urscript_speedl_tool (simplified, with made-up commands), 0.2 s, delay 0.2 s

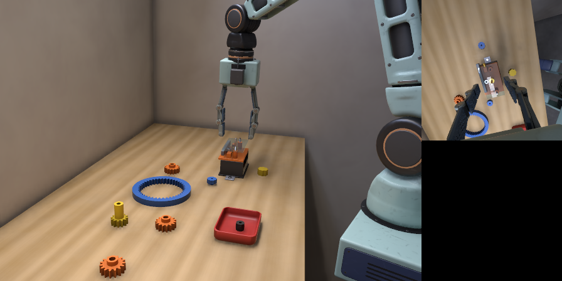R 79 281 970, 0 100 1, 97 0 -23, 67. Base. Camera 397, 1 31 95, 100 -3 0

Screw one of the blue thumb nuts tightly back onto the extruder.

speedl(in_tool([0.204, -0.002, 0.010, 0.00, -0.01, -0.40]), a=5)
rq_move(186)
set_base([0.000, 0.000, 0.00])
